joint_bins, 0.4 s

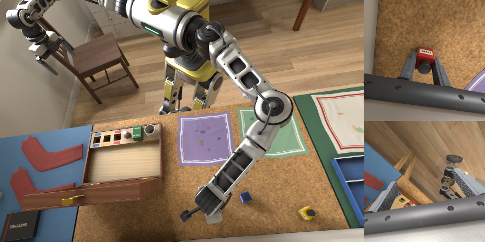R joints 131 67 -119 106 -73 94 -73, 400 -340 270, 0 0 -100, -95 -31 0, 110. L joints 82 73 -105 77 93 -67 -31, 423 499 37, 0 -1 -100, -57 -82 0, 31. Torso joints 400. Base. Camera 451 545 793, -26 -42 -87, -66 73 -16

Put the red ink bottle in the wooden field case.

128 128 128 128 128 128 128 255 151 140 144 148 122 91 140 51 128 128 128 128
